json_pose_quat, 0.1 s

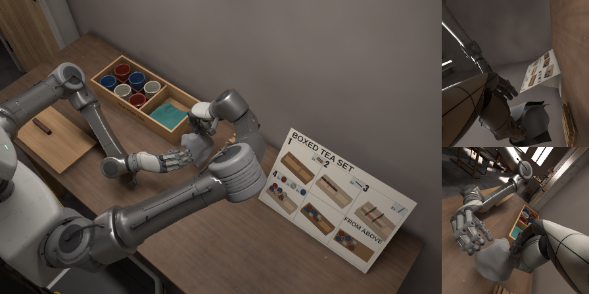R 614 -123 204, 0 2 -100, -1 100 2, 1, tips 18 45 132, 24 62 135, 7 62 134, -11 58 132. L 531 -102 135, 93 -30 -19, 16 83 -54, 70, tips 12 -8 133, 25 -93 136, 6 -94 135, -11 -94 131. Base. Camera 32 -694 1300, 43 36 -83, 62 -78 -2
{"right": {"position": [0.614, -0.123, 0.204], "rotation": [0.000, -0.004, 1.000, 0.009], "gripper": 0.001, "thumb": [0.018, 0.045, 0.132], "index": [0.024, 0.062, 0.135], "middle": [0.007, 0.062, 0.134], "ring": [-0.011, 0.058, 0.132]}, "left": {"position": [0.531, -0.102, 0.135], "rotation": [0.573, -0.103, 0.765, -0.274], "gripper": 0.070, "thumb": [0.012, -0.008, 0.133], "index": [0.025, -0.093, 0.136], "middle": [0.006, -0.094, 0.135], "ring": [-0.011, -0.094, 0.131]}, "base": [0.000, 0.000, 0.000]}

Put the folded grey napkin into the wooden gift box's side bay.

{"right": {"position": [0.614, -0.122, 0.204], "gripper": 0.000, "thumb": [0.018, 0.052, 0.129], "index": [0.024, 0.057, 0.133], "middle": [0.007, 0.060, 0.133]}, "left": {"position": [0.542, -0.105, 0.136], "rotation": [0.573, -0.103, 0.766, -0.275], "gripper": 0.069, "thumb": [0.012, -0.009, 0.134]}}
